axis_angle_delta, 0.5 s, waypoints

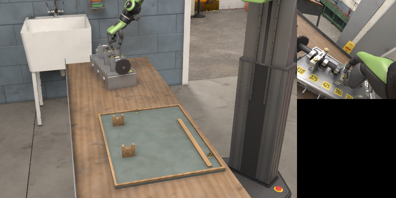R 367 -624 1020, -1 -2 -100, 89 -45 0, 7, tips 10 32 124, 21 63 125, 7 45 70, -11 42 62. Base. Camera 1548 729 1562, -66 -62 -43, -68 73 -1

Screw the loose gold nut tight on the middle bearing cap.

position: 0.0 0.1 0.0; gripper: 0.0; thumb: 0.2 1.3 0.0; index: 0.1 -1.4 -0.1; middle: 0.0 0.0 -0.1; ring: 0.0 0.0 0.0
base: 0.0 0.0 0.0
